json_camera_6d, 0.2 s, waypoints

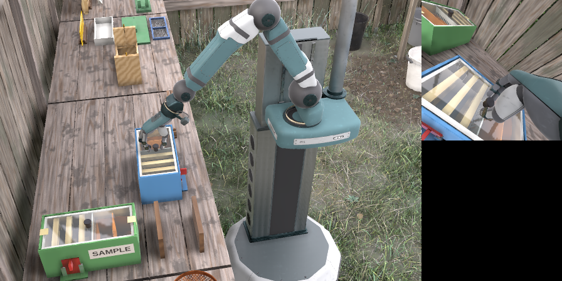R -194 22 1731, 2 80 60, -99 9 -10, 29, tips 15 24 125, 21 69 126, 4 68 125. Base. Camera 1222, -1 -79 -62
{"arm": {"position": [-0.194, 0.022, 1.731], "rotation": [0.133, 0.589, -0.797, -0.991, 0.093, -0.097], "gripper": 0.029, "thumb": [0.015, 0.024, 0.125], "index": [0.021, 0.069, 0.126], "middle": [0.004, 0.068, 0.125]}, "base": [0.000, 0.000, 0.000]}

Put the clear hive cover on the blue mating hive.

{"arm": {"position": [-0.194, 0.005, 1.718], "rotation": [0.142, 0.591, -0.794, -0.990, 0.096, -0.105], "gripper": 0.029, "thumb": [0.015, 0.025, 0.125], "index": [0.021, 0.069, 0.126], "middle": [0.004, 0.069, 0.125]}, "base": [0.000, 0.000, 0.000]}
